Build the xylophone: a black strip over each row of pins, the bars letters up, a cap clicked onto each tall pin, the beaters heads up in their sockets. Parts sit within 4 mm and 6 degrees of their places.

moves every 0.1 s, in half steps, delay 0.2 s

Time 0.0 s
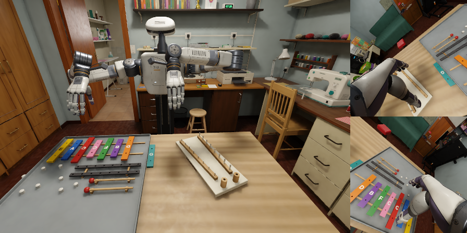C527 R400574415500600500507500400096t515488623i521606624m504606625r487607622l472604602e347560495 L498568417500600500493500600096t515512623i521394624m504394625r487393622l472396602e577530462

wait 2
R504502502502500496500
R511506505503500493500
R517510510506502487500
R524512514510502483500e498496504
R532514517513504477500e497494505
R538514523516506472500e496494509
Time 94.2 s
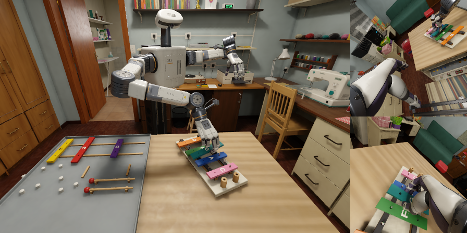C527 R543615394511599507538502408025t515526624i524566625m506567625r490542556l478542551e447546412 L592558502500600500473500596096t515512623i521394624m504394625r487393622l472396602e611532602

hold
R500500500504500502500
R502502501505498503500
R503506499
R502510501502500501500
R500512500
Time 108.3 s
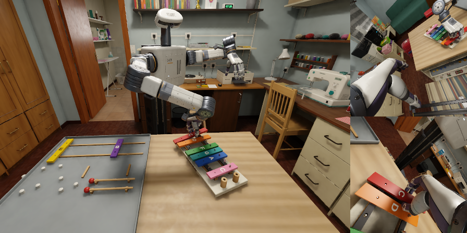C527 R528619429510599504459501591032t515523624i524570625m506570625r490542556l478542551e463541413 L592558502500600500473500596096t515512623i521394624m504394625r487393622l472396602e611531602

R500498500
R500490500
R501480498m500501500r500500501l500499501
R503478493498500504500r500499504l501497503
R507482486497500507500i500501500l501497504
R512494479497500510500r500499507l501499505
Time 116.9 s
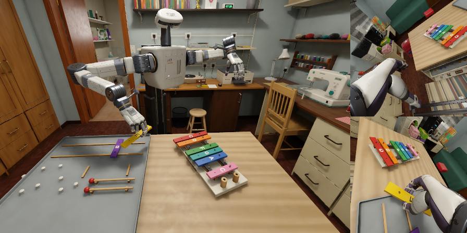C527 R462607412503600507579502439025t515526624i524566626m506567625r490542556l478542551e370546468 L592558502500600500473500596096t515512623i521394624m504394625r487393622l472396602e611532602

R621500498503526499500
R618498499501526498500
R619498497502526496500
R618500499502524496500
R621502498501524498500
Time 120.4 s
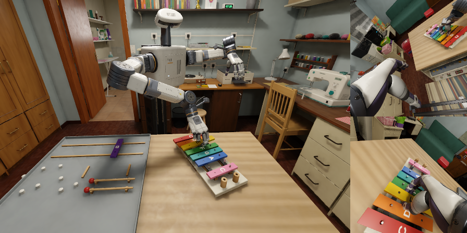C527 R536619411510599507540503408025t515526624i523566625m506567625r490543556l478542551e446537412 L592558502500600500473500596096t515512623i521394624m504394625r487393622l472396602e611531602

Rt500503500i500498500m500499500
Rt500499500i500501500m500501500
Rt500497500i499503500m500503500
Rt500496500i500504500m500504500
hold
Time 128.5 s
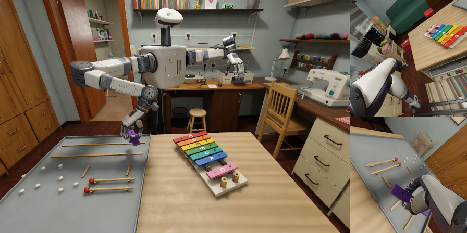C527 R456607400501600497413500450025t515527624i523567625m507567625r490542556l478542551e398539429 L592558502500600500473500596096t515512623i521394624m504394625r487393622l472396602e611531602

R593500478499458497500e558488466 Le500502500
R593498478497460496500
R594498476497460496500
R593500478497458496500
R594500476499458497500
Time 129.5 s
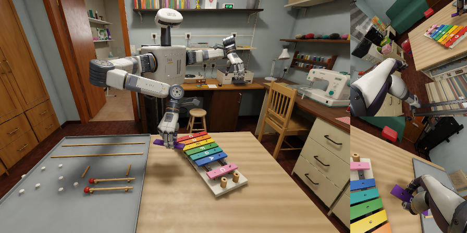C527 R502607389507600499467501406025t515527624i523567625m507567625r490543556l478542551e426535415 L592558502500600500473500596096t515512623i521394624m504394625r487393622l472396602e611531602

R591500477500458496500
R594500476500458496500
R592500475500460496500e552498494
R594502476500458496500e558496495
R593506478499460497500
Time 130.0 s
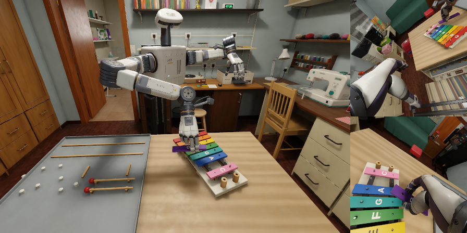C527 R525607383510599502502501400025t515527624i523567625m507567625r490543556l478542551e438535412 L592558502500600500473500596096t515512623i521394624m504394625r487393622l472396602e611532602

R590512479501460498500
R581518479502464496500
R567526481502470496500
R546534487499478497500
R525536494499488497500
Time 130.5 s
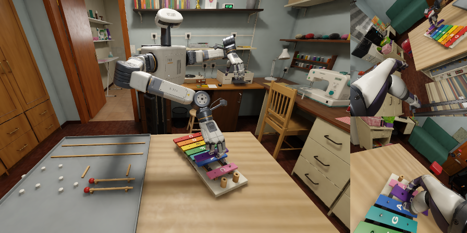C527 R547610378511599506534502406025t515527624i523567625m507567625r490543556l478542551e452536412 L592558502500600500473500596096t515512623i521394624m504394625r487393622l472396602e611532602

R508528497
hold
R500502500
R500500500500500500500
hold
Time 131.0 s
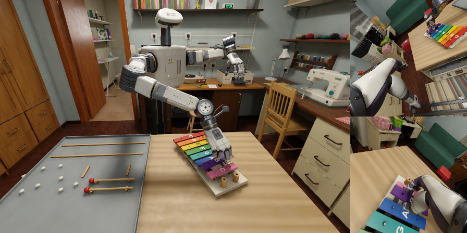C527 R551616377512599507541501409025t515527624i523567625m507567625r490543556l478542551e458541412 L592558502500600500473500596096t515512623i521394624m504394625r487393622l472396602e611532602

R500500500
hold
R499500502497498501500
R500502504
R501506503497498501500
R500510500
R500510500
R500510500e502498501
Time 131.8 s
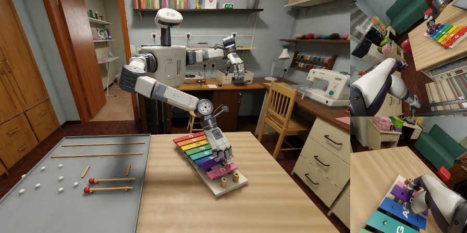C527 R551616377511599505543500410025t515527624i523567625m507567625r490543556l478542551e458541412 L592558502500600500473500596096t515512623i521394624m504394625r487393622l472396602e611532602

R500510500e502498501
R500510500e502500501
hold
R500502500
hold
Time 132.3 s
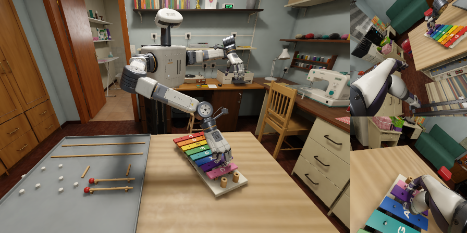C527 R551619377511599505543500410025t515527624i523567625m507567625r490543556l478542551e459542412 L592558502500600500473500596096t515512623i521394624m504394625r487393622l472396602e611532602

hold
Rt501506499i500497499m500497499
Rt500499500i500499500m500499500
Rt500498500i500502500m500502500
Rt500496500i500504500m500504500
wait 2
Rt500498500m500502500
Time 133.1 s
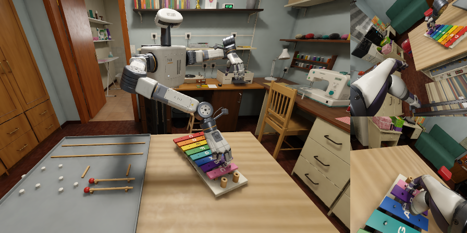C527 R551619377511599505543500410031t515524624i523570625m507570625r490543556l478542551e459542412 L592558502500600500473500596096t515512623i521394624m504394625r487393622l472396602e611532602

hold
R500496500m500502500
R500486500t500498500
R498478504499498502500t500499500
R495478511497498505500r500499502l500499501
R493486519496500509500r500498506l501498505
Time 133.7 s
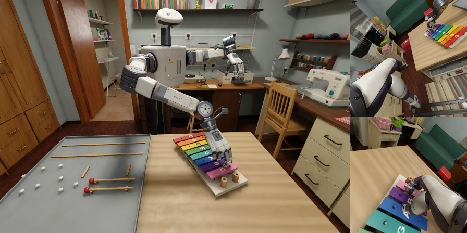C527 R551617377510599505543500410035t515521624i523572625m507572625r490543556l478542551e458541412 L592558502500600500473500596096t515512623i521394624m504394625r487393622l472396602e611532602

R492500525495502511500r500498504l500498504
R494514522494500513500r500498506l501499506
R496524513495500511500r500499505
R497516505496500509500l501500504
R499494502
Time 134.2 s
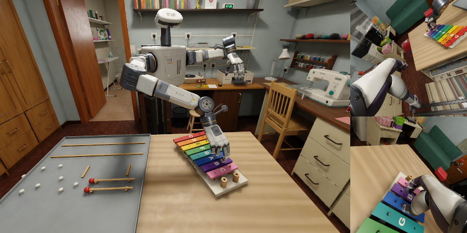C527 R549617381503600501543500410035t515521624i523572625m507572625r490540562l478539556e459539412 L592558502500600500473500596096t515512623i521394624m504394625r487393622l472396602e611532602

R500468500r500500501e498480499
R500452500r500500501e491470500
R500452500
R500460500
R501472498
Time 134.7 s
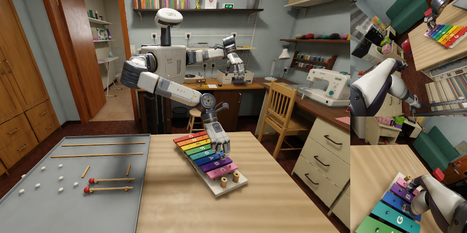C527 R549611382500600500543500410035t515521624i523572625m507572625r490540566l479540559e459536412 L592558502500600500473500596096t515512623i521394624m504394625r487393622l472396602e611532602

hold
R500496500
hold
hold
B497497500
B489488500
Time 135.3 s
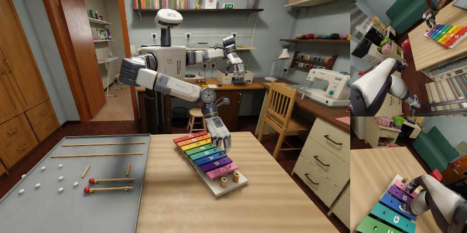C527 R549608382500600500543500410035t515521624i523572625m507572625r490540566l479540559e459534412 L592558502500600500473500596096t515512623i521394624m504394625r487393622l472396602e611532602

B480477500
B475471500
B478475500
B488486500
hold
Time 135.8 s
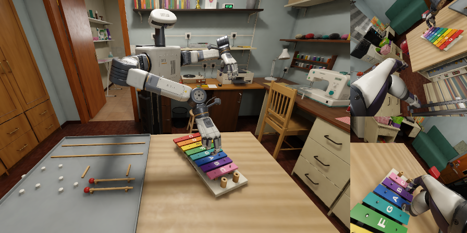C527 R534607381500600500543500410035t515521624i523572625m507572625r490540566l479540559e445534411 L577558501501600500473500596096t515512623i521394624m504394625r487393622l472396602e597532601

hold
hold
hold
hold
hold
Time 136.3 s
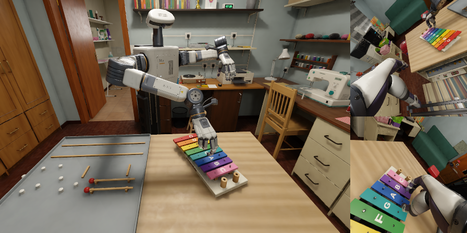C527 R535608381500600500543500410035t515521624i523572625m507572625r490540566l479540559e444534411 L578558502500600500473500596096t515512623i521394624m504394625r487393622l472396602e596532601

hold
hold
hold
hold
R481500498500502500500t500504500i500495500m500496500
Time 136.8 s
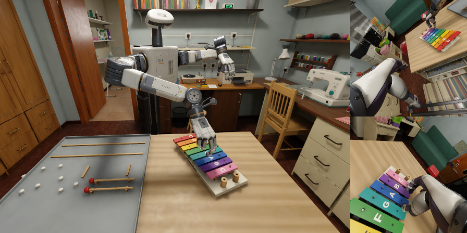C527 R535608381500600500543500410035t515521624i523572625m507572625r490540566l479540559e444534411 L578558501500600500473500596096t515512623i521394624m504394625r487393622l472396602e596532601

R463500493
R442500488500504500500t500504500i500495500m500495500
R424500483500506500500t500504500m500497500
R405500481500508500500i500498500
R390500479500510500500t501513497i499493498m499494498r500500498l500500498e404498507
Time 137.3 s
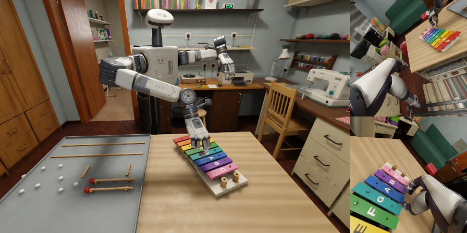C527 R524608379500600500541500409025t515526624i523566625m507567625r490540566l479540559e434534411 L578558501500600500473500596096t515512623i521394624m504394625r487393622l472396602e596532601

R382500477500510500500t500503499i500498499m500498499r501500500l500499500e398496513
R382500477500510500500t500498501i501502501m500501501r500500501e397498520
R382500479502510501500t499494502r500500501e397506526
R380498478502510501500i500502501e400506532
R379500475500510500500e400508538
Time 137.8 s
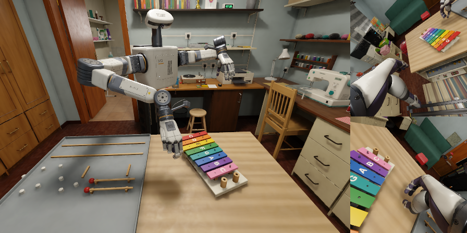C527 R496607374500600500533500406021t515529624i524565626m506566625r490540566l479539559e410534415 L577558501500600500473500596096t515512623i521394624m504394625r487393622l472396602e596532601

R381500476500510500500
R381500476500510500500
R380500478500510500500
R381500476500510500500
R379500475500510500500
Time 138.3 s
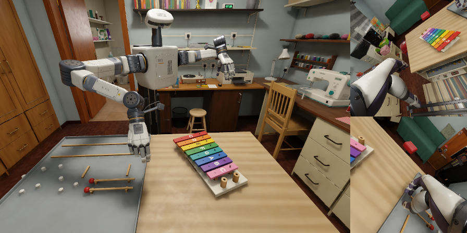C527 R470607369500600500526500403023t515528625i523566626m506566626r490540566l478539559e391537423 L577558501500600500473500596096t515512623i521394624m504394625r487393622l472396602e596532601

R381500476500510500500
R381500476500510500500
R381502476500510500500
R381504476500510500500e457518553
R381510476500510500500e461518550
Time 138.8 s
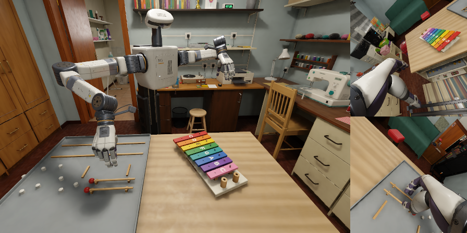C527 R437607362501600500516500401023t515528625i523566626m506566626r490540566l478539559e371541440 L577558501500600500473500596096t515512623i521394624m504394625r487393622l472396602e596532601

R382518477500510500500e468516544
R390532479500508500500e478510532
R401544479499508502500
R425556484
R453560491500504500500
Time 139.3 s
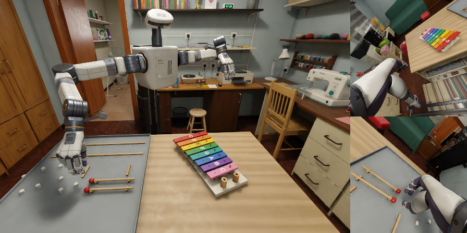C527 R410613357501600500509500400023t515528625i523566626m506566626r490540566l478539559e364544449 L577558501500600500473500596096t515512623i521394624m504394625r487393622l472396602e596532601

R479554497
R494542499
R500522500
R500508500
hold
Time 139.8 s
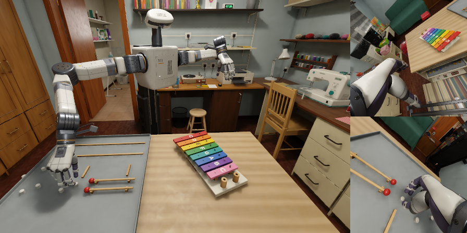C527 R404625356501600500507500400023t515528625i523566626m506566626r490540566l478539559e365543447 L577558501500600500473500596096t515512623i521394624m504394625r487393622l472396602e596532601

hold
R502512501
R502522501
R500526500501500503500
R500522500t500506500i500494500m500494500
R500516500
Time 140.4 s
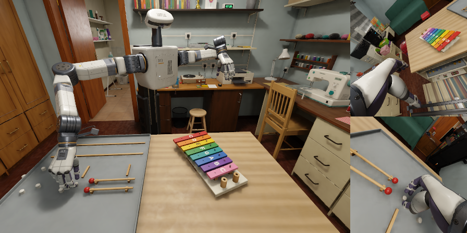C527 R403628356500600500507500400023t515528625i523566626m506566626r490540566l478539559e366543446 L577558501500600500473500596096t515512623i521394624m504394625r487393622l472396602e596532601

R500510500t500506500i500494500m500494500
Rt500505500i500493500m500494500
Rt500505500i500493500m500494500
Rt500500499i500499499m500494499
Rt501505498i499496498m500498498
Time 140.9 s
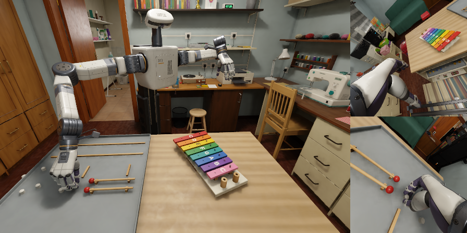C527 R404630356500600500507500400009t515534625i524558627m507558626r490540566l478539559e367543445 L577558501500600500473500596096t515512623i521394624m504394625r487393622l472396602e596532601

Rt501511497i499495498m499497498r500500498l500501498
Rt501514496i499494498r500500497l501501497
R500498500m500496498r500500497
R500484500r500500497l501501498
R502464501r500500497l501500498
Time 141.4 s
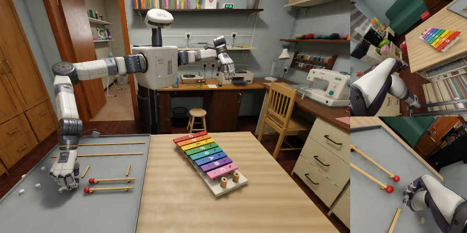C527 R403630356499600500507500400006t515535624i524557626m506557626r490540563l479540557e367543445 L577558501500600500473500596096t515512623i521394624m504394625r487393622l472396602e596532601

R507438503
R517422510i498493498m499495498r500500497l500500498
R540418523l500500498
R564424537r500501497l500500498
R588440549l500501498
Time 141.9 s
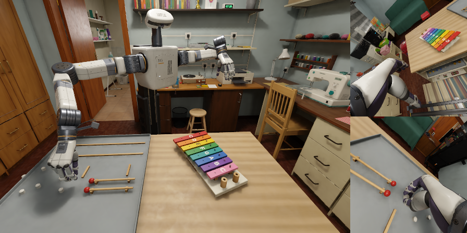C527 R407616358500600500507500400006t515536624i524557626m506557625r490540559l479540554e363543450 L577558501500600500473500596096t515512623i521394624m504394625r487393622l472396602e596532601

R599458556
R606476562r500501499
R608488563501500498500
R609496563r499501499l500501499
R610500562
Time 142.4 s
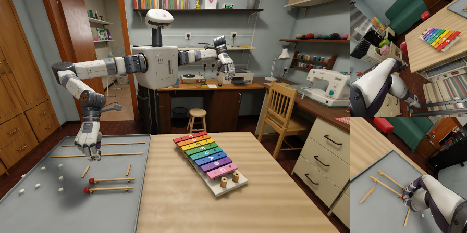C527 R430606372500600500507500400006t515536624i524557626m506557625r490541557l479541552e365542448 L577558501500600500473500596096t515512623i521394624m504394625r487393622l472396602e596532601

R608500561
R609500563r500501499
R608500563
R608500563
R609502563e590486428 Le499500502
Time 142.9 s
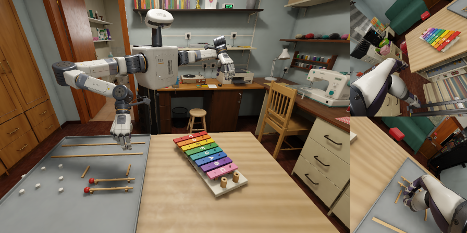C527 R457606387500600500507500400006t515536624i524557626m506557625r490542556l478542551e376540434 L577558501500600500473500596096t515512623i521394624m504394625r487393622l472396602e596532601

R609502563e604482430
R609500563
R609500563500500500500
R608500563
R609500563e637492459
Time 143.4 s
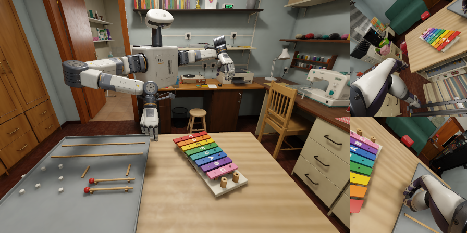C527 R481606401500600500507500400006t515536624i524557626m506557625r490543556l478542551e396537420 L577558501500600500473500596096t515512623i521394624m504394625r487393622l472396602e596532601

R609500563e636494470
R609500563e636498481
R609502563e639502493
R609502563e636504503
R606508562e630512511
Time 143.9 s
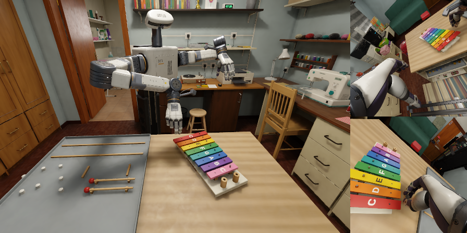C527 R508606416500600500507500400006t515536624i524557626m506557625r490543556l478542551e428536411 L577558501500600500473500596096t515512623i521394624m504394625r487393622l472396602e596532601

R600514559e621518520
R587522550e600516523
R568530539
R541532522
R519534511
